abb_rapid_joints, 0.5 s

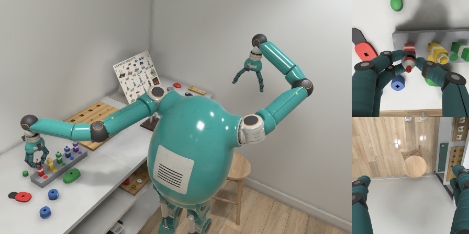R joints 116 51 -52 99 119 -115 -6, 361 -90 1233, 0 0 -100, 0 100 0, 126, tips 0 -75 146, 12 74 147, -12 74 147. L joints -65 20 84 58 -107 93 -116, -447 589 891, 1 0 -100, 100 -6 1, 13, tips 0 16 145, 12 -17 147, -12 -12 145. Torso joints 474. Base. Camera -1047 -433 1896, 74 39 -55, 52 -85 9
T_ROB_R: MoveAbsJ [115.7,51.4,-51.5,99.0,119.0,-115.5,-5.6], vmax, fine, tool0;
T_ROB_R: g_MoveTo 126.1;
T_ROB_R: Set_thumb [0.0,-74.9,145.6];
T_ROB_R: Set_index [11.5,73.6,146.7];
T_ROB_R: Set_middle [-11.5,73.6,146.7];
T_ROB_L: MoveAbsJ [-64.6,20.4,83.7,58.2,-106.5,93.2,-116.4], vmax, fine, tool0;
T_ROB_L: g_MoveTo 13.0;
T_ROB_L: Set_thumb [0.0,15.7,145.0];
T_ROB_L: Set_index [11.5,-16.8,146.9];
T_ROB_L: Set_middle [-11.5,-12.1,145.4];
Set_torso [474.0];
Set_base [0.0,0.0,0.0];

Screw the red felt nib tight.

T_ROB_R: MoveAbsJ [115.5,51.4,-51.6,99.0,118.9,-115.4,-5.7], vmax, fine, tool0;
T_ROB_L: MoveAbsJ [-66.3,20.7,80.3,58.1,-103.4,91.5,-149.7], vmax, fine, tool0;
T_ROB_L: g_MoveTo 0.0;
T_ROB_L: Set_thumb [0.0,8.7,142.0];
T_ROB_L: Set_index [11.5,-5.7,142.9];
T_ROB_L: Set_middle [-11.5,-9.1,144.4];
Set_base [0.1,0.0,0.0];
